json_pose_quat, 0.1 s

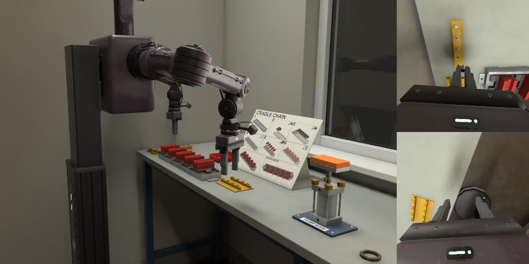R 283 -369 130, 0 0 -100, -90 -43 0, 59. L 483 469 110, 0 0 -100, -12 -99 0, 8. Base. Camera -405 -1378 471, 48 86 -17, 87 -49 0
{"right": {"position": [0.283, -0.369, 0.130], "rotation": [0.002, 0.845, -0.534, -0.001], "gripper": 0.059}, "left": {"position": [0.483, 0.469, 0.110], "rotation": [0.000, 0.998, -0.061, 0.001], "gripper": 0.008}, "base": [0.000, 0.000, 0.000]}

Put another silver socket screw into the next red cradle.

{"left": {"position": [0.472, 0.443, 0.122], "rotation": [0.000, 0.990, -0.139, 0.001], "gripper": 0.000}}
